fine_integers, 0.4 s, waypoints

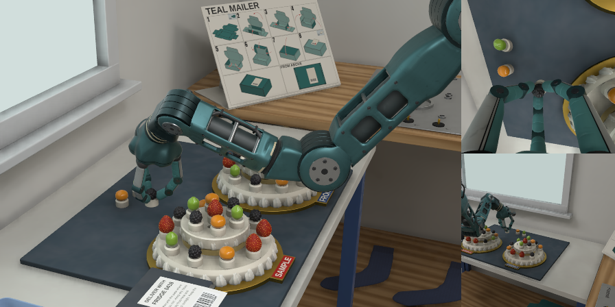R 580 220 75, 23 -8 -97, -90 36 -24, 16, tips 0 -16 152, 15 8 152, -15 8 152. Base. Camera -253 1100 684, 54 -74 -40, -81 -59 1
58043,21984,7464,-16738,24702,-2970,1646,0,-1596,15198,1451,838,15190,-1461,843,15171,0,0,0

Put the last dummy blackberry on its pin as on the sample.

51977,7697,13628,-16973,24557,-3070,184,0,-643,14770,286,215,14584,-369,206,14581,-16,0,0
